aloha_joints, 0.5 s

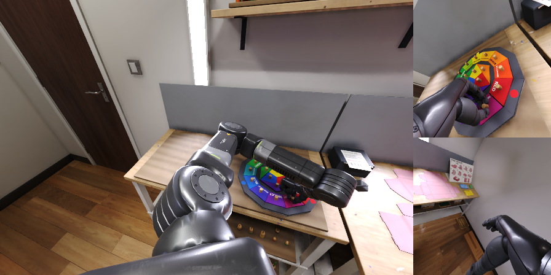R joints 20 128 26 92 125 -90 17, 313 -386 552, 0 0 -100, 100 0 0, 96, tips 15 -12 123, 21 106 124, 4 106 125, -13 107 122, -28 104 102. L joints 60 60 -72 118 48 -115 133, 383 355 48, -5 -3 -100, -13 -99 3, 6, tips 15 -34 125, 24 -55 125, 7 -55 126, -10 -40 63, -21 -40 57. Torso joints 277. Base. Head 79 36. Camera 33 86 583, 12 80 -59, 98 -19 -5
[1.049, 1.048, -1.249, 2.061, 0.837, -2.015, 2.314, 0.06, 0.015, -0.034, 0.125, 0.024, -0.055, 0.125, 0.007, -0.055, 0.126, -0.010, -0.040, 0.063, -0.021, -0.040, 0.057, 0.346, 2.232, 0.462, 1.603, 2.185, -1.571, 0.304, 1.00, 0.015, -0.012, 0.123, 0.021, 0.106, 0.124, 0.004, 0.106, 0.125, -0.013, 0.107, 0.122, -0.028, 0.104, 0.102, 0.277, 0.000, 0.000, 0.000, 1.381, 0.622]

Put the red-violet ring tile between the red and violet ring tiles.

[1.220, 1.090, -1.385, 2.097, 0.931, -1.995, 2.342, 0.16, 0.015, -0.029, 0.125, 0.024, -0.061, 0.125, 0.007, -0.062, 0.126, -0.010, -0.040, 0.063, -0.021, -0.040, 0.057, 0.346, 2.232, 0.462, 1.603, 2.185, -1.571, 0.304, 1.00, 0.015, -0.012, 0.123, 0.021, 0.106, 0.124, 0.004, 0.106, 0.125, -0.013, 0.107, 0.122, -0.028, 0.104, 0.102, 0.277, 0.000, 0.000, 0.000, 1.380, 0.621]
